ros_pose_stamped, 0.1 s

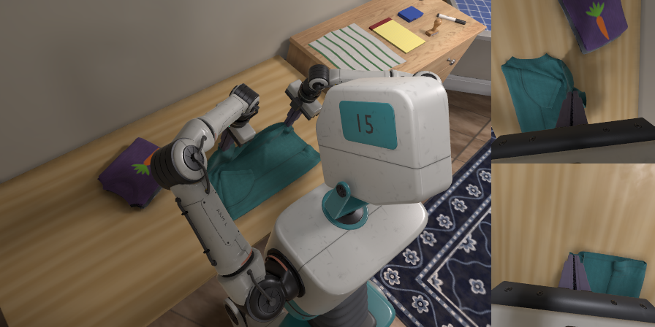R 494 -287 50, 22 1 -98, -98 -4 -22, 3. L 486 9 123, 22 0 -97, 97 4 22, 2. Base. Camera -59 455 1027, 41 -41 -81, -60 -79 10
right_pose: {position: {x: 0.4944, y: -0.2874, z: 0.0504}, orientation: {x: -0.717, y: 0.689, z: -0.074, w: 0.080}}
right_gripper: {position: 0.0027}
left_pose: {position: {x: 0.4860, y: 0.0086, z: 0.1232}, orientation: {x: 0.687, y: 0.718, z: 0.079, w: 0.079}}
left_gripper: {position: 0.0023}
base: {forward: 0.0000, left: 0.0000, turn_left: 0.000}

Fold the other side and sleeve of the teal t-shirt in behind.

right_pose: {position: {x: 0.4932, y: -0.2876, z: 0.0504}, orientation: {x: -0.716, y: 0.688, z: -0.083, w: 0.085}}
right_gripper: {position: 0.0041}
left_pose: {position: {x: 0.4807, y: 0.0082, z: 0.1231}, orientation: {x: 0.687, y: 0.717, z: 0.087, w: 0.084}}
left_gripper: {position: 0.0048}
base: {forward: -0.0002, left: 0.0000, turn_left: 0.000}
